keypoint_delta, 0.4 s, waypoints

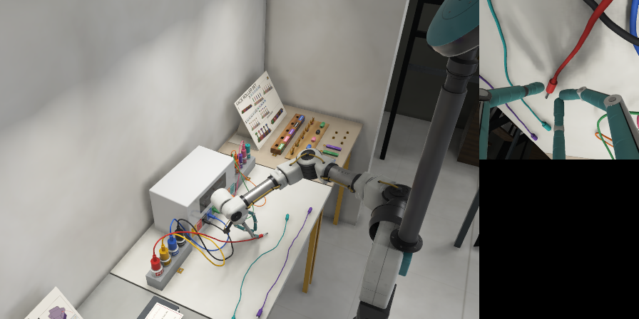R 60 1444 1340, 43 86 27, -39 -9 92, 17, tips 0 -31 200, 6 3 199, -6 3 200. Base. Camera 2341, 0 62 79, 100 0 0

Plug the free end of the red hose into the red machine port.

R512518501495500513494501502t500500500i500500500m501500500 B500500500
